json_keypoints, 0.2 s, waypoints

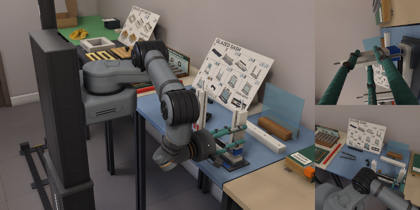R 457 -263 145, 100 0 1, 1 -50 -87, 51. Base. Camera -298 -1001 769, 44 77 -45, 87 -49 1
{"arm": {"points": [337.1, -262.4, 143.7, 456.8, -244.9, 175.9, 457.4, -280.5, 114.0]}, "base": [0.0, 0.0, 0.000]}

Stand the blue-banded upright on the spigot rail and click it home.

{"arm": {"points": [337.1, -262.3, 138.8, 456.9, -247.0, 167.2, 457.3, -278.4, 112.7]}, "base": [0.1, 0.0, 0.000]}
